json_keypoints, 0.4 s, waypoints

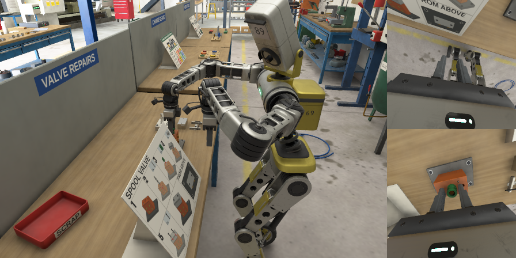R 502 -46 112, 0 0 -100, -6 -100 0, 31. L 312 215 217, 0 0 -100, 0 -100 0, 26. Base. Camera 287 1079 742, 9 -87 -48, -100 -9 -1
{"right": {"points": [501.7, -46.2, 231.7, 503.9, -20.5, 111.7, 500.6, -71.9, 111.7]}, "left": {"points": [311.4, 215.4, 336.8, 311.7, 192.5, 216.8, 311.8, 238.2, 216.8]}, "base": [0.0, 0.0, 0.000]}

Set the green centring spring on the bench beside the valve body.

{"right": {"points": [501.9, -45.9, 231.0, 503.2, -31.3, 111.0, 501.4, -60.7, 111.0]}, "left": {"points": [311.5, 215.7, 336.5, 311.7, 193.0, 216.5, 311.5, 238.6, 216.6]}}
